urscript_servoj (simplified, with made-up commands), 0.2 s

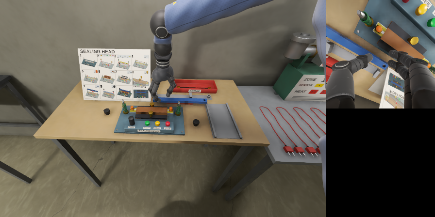R joints 120 21 -122 106 -63 21 57, 743 -49 92, 0 1 -100, -42 91 0, 42, tips 0 -33 176, 15 32 178, -15 32 178. Torso joints 603. Base. Head -4 43. Camera 139 -9 573, 72 -5 -69, -7 -100 0
servoj([2.0983, 0.3644, -2.1270, 1.8420, -1.0970, 0.3722, 1.0032])
rq_move(184)
set_thumb([0.000, -0.033, 0.176])
set_index([0.015, 0.032, 0.178])
set_middle([-0.015, 0.032, 0.178])
set_torso([0.603])
set_base([0.000, 0.000, 0.0000])
set_head([-0.0704, 0.7576])

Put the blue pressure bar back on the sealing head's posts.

servoj([2.1334, 0.3955, -2.2047, 1.8396, -1.0521, 0.3909, 0.5784])
set_base([0.000, 0.000, 0.0001])
